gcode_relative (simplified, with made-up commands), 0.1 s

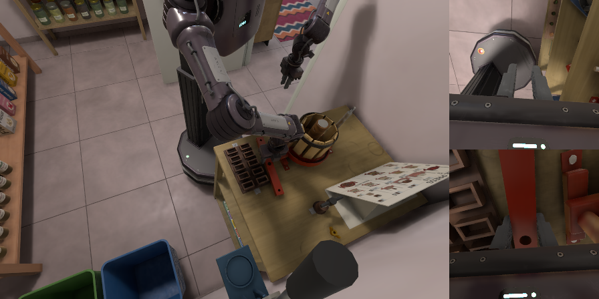R 427 -136 783, -1 1 -100, 63 78 0, 34. L 280 213 895, 0 0 -100, 86 -50 0, 22. Base. Camera 481 -615 1618, -25 42 -87, 79 61 6

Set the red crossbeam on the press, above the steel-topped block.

T1 G91 G1 X1.6 Y-1.8 Z18.9 A0.2 B-0.1 C3.1 S0.0
